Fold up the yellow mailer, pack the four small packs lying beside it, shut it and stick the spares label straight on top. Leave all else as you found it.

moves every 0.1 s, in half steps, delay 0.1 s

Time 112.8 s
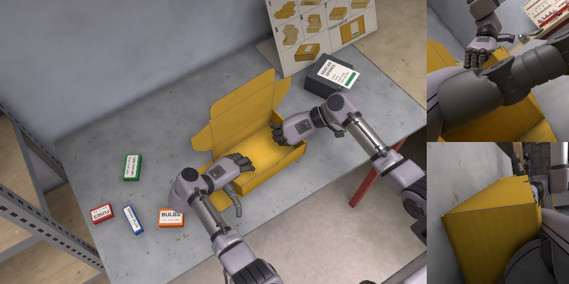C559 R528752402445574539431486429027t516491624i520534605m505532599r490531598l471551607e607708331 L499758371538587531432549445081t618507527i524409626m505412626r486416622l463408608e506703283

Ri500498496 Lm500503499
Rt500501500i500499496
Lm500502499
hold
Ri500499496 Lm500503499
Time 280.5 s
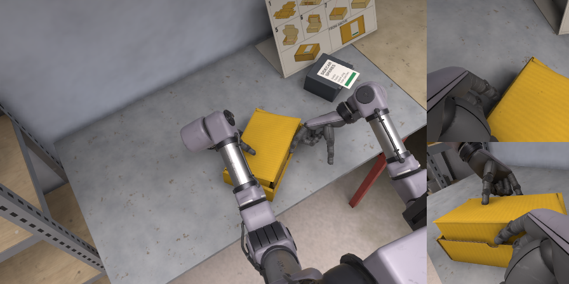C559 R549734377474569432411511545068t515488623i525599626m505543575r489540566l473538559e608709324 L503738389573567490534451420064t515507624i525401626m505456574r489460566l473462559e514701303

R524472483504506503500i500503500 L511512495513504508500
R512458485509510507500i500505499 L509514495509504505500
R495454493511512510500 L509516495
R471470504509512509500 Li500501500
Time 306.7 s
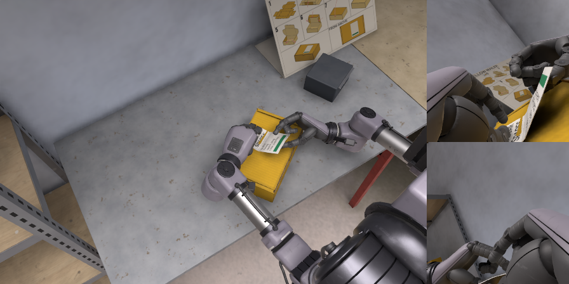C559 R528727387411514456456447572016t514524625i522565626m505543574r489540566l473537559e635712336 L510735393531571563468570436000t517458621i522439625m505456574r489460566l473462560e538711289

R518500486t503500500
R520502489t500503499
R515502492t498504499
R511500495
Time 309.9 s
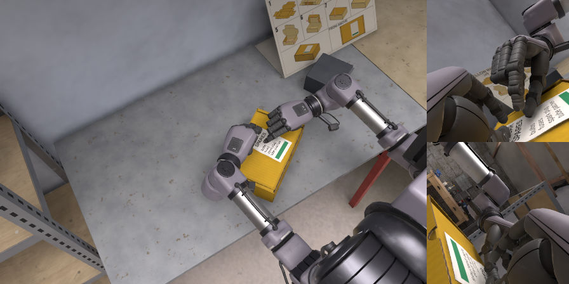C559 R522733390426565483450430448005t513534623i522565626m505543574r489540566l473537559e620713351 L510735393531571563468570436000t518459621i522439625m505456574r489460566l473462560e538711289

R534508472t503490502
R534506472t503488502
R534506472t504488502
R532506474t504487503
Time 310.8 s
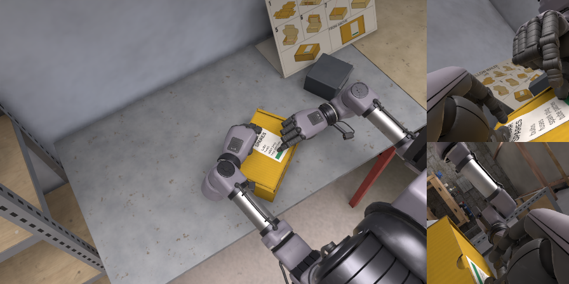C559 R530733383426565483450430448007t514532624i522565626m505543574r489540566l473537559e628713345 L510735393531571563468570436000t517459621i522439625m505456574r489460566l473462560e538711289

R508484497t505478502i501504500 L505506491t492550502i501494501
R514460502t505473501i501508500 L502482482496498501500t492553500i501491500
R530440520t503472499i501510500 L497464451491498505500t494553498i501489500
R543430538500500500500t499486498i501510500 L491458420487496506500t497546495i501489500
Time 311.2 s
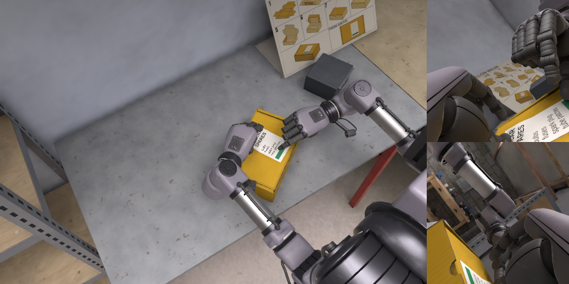C559 R531729384427566483450431448027t519515626i522569626m505543574r489540566l473537559e629713346 L511732393531572562469570436012t514472625i522433626m505456574r489460566l473462560e540712289

R554428550t496504499 L490454408485494508500t500533494i501491500
R557426554t496511500 L490448408483494508500
R555426556 L489442414485494506500t503486503
R549430553t499505500 L486440411485494506500t503475505
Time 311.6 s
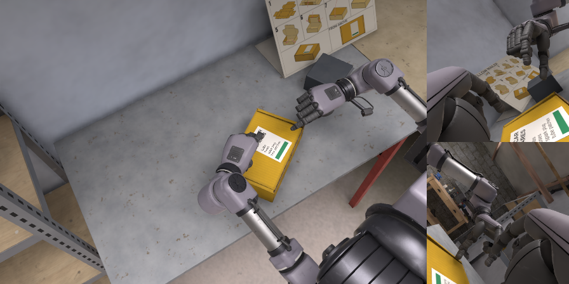C559 R541715393427566483450431448039t516508624i523579626m505543574r489540566l473537559e644709361 L509722376525579556468561428063t511517620i523421626m505456574r489460566l473462560e542713276

R532456533 L486442407483494506500t503476504
R513484512 L487446414485496506500t502484501
Rt500501500 L492466442489498505500
L497488477
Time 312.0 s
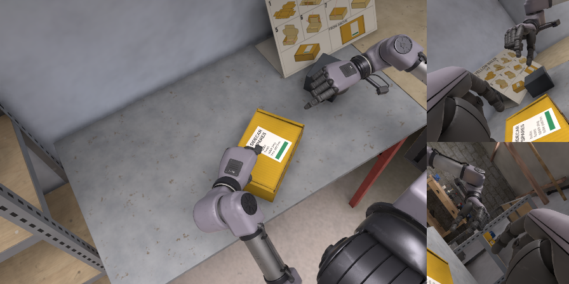C559 R548705400427566483450431448034t515513624i523579626m505543574r489540566l473537559e657700375 L505709355518586547468550420036t515489625i523421626m505456574r489460566l473462560e532711255

hold
hold
hold
hold
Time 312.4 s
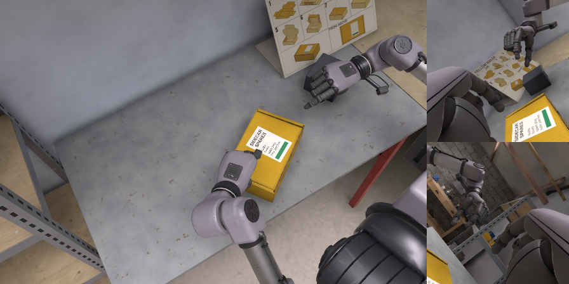C559 R548705400427566483450431448033t515513624i523579626m505543574r489540566l473537559e657700374 L505709354518587546468550419033t515487625i523421626m505456574r489460566l473462560e531711255

hold
R498502500
hold
hold
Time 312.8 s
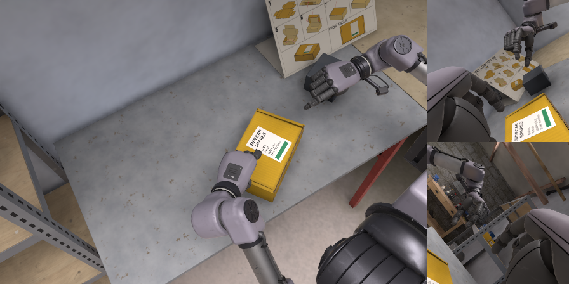C559 R548705400427566483450431448033t515513624i523579626m505543574r489540566l473537559e656701374 L505709355518587546468550419033t516487625i523421626m505456574r489460566l473462560e531711255

hold
R466518497
R432538495
R411548490
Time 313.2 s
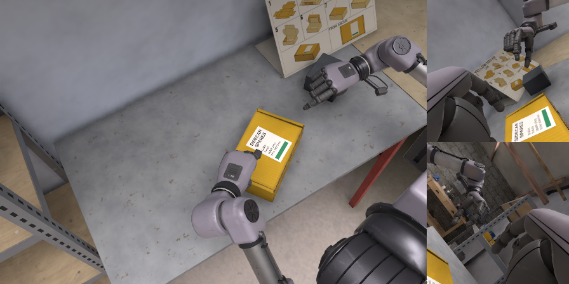C559 R544708400427566483450431448033t515513624i523579626m505543574r489540566l473537559e646706369 L506709355518587546468550419033t516487625i523421626m505456574r489460566l473462560e532711255

R413548490
R418546493500498498500
R418546493
R414546492
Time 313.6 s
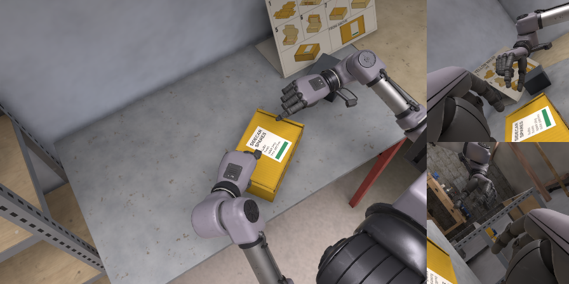C559 R528716398427565482450430448033t515513624i523579626m505543574r489540566l473537559e627711362 L506709355518587546468550419033t516487625i523421626m505456574r489460566l473462560e532711255

R422546493
R448542495
R474538497
R492536499
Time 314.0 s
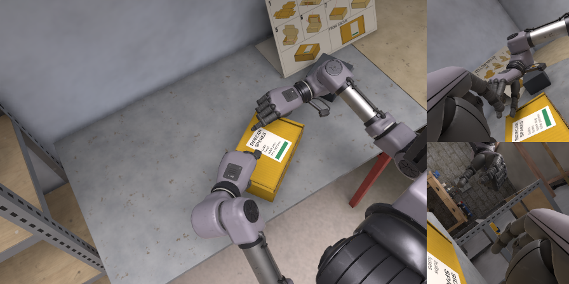C559 R512726397427566481451430448033t515513624i523579626m505543574r489540566l473537559e609710359 L505709355518587546468549419033t516487625i523421626m505456574r489460566l473462560e532711255

R496532499
R498522500
R498514498500500500500t501494501
Rt501490502
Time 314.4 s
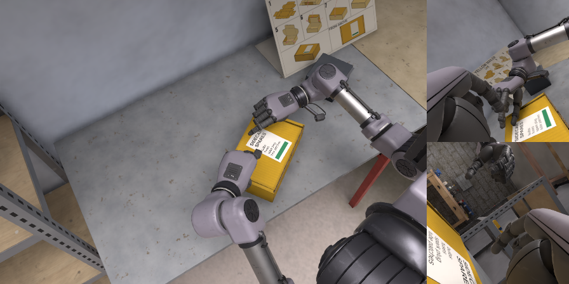C559 R511731397427566482450431448025t514522623i523579626m505543574r489540566l473537559e608710359 L506709355518587546468550419033t516487625i523421626m505456574r489460566l473462560e532711255

Rt501487502
R499504496t502486502
R499486496t502484502
R504466499t502483501
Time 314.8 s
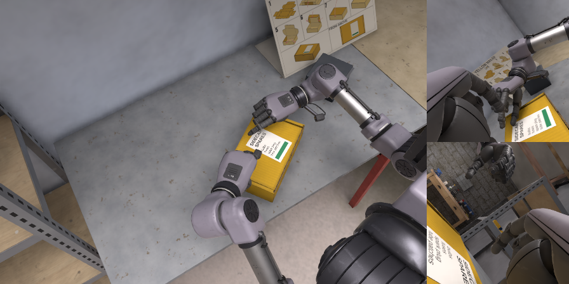C559 R511730397427566482450431448029t515518625i523579626m505543574r489540566l473537559e608710359 L505709355518587546468550419033t516487625i523421626m505456574r489460566l473462560e532711255

R527448508t502485500
R552440519t500499499
R566440523t499506500
R569438526t499508500
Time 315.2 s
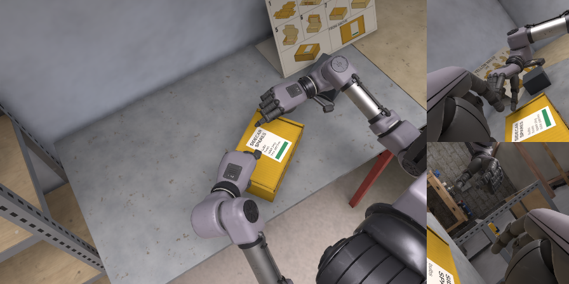C559 R519718400427566482450431448039t516508625i523579626m505543574r489540566l473537559e616711362 L505709355518587546468550419033t516487625i523421626m505456574r489460566l473462560e531711255

R569438526
R564442523
R541464514
R516486504
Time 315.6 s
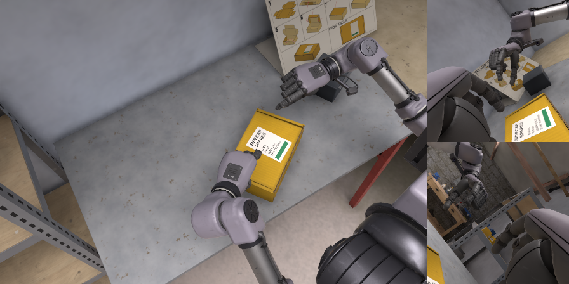C559 R532707404427566482450431448034t515513625i523579626m505543574r489540566l473537559e632708371 L506709355518587546468550419033t516487625i523421626m505456574r489460566l473462560e531711255

hold
R498500500
hold
hold
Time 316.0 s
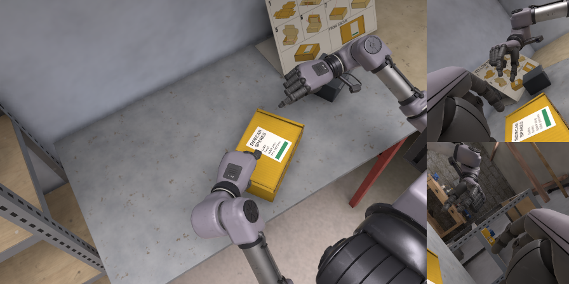C559 R532707404427566482450431448034t515513625i523579626m505543574r489540566l473537559e632708371 L505709355518587546468550419033t516487625i523421626m505456574r489460566l473462560e531711255

R500500502
hold
R502500502
hold
hold
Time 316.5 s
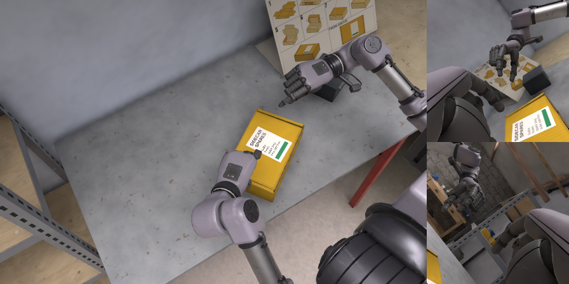C559 R532707404427566482450431448034t515513625i523579626m505543574r489540566l473537559e632708372 L505709355518587546468550419033t516487625i523421626m505456574r489460566l473462560e532711255

hold
hold
hold
hold
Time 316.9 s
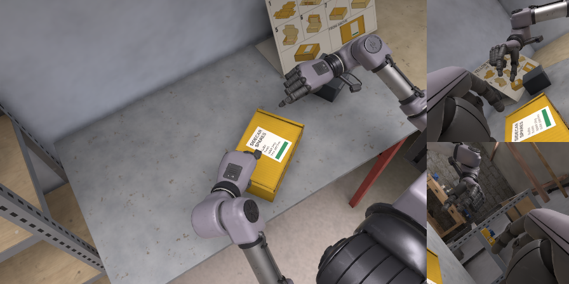C559 R532707404427566482450431448034t515513625i523579626m505543574r489540566l473537559e632708372 L505709355518587546468550419033t516487625i523421626m505456574r489460566l473462560e532711255

hold
hold
hold
hold
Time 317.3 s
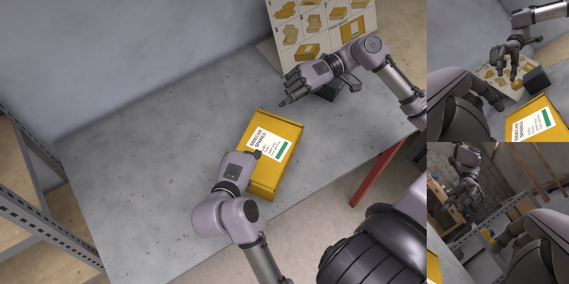C559 R532707404427566482450431448034t515513625i523579626m505543574r489540566l473537559e632708372 L505709355518587546468550419033t516487625i523421626m505456574r489460566l473462560e532711255

done
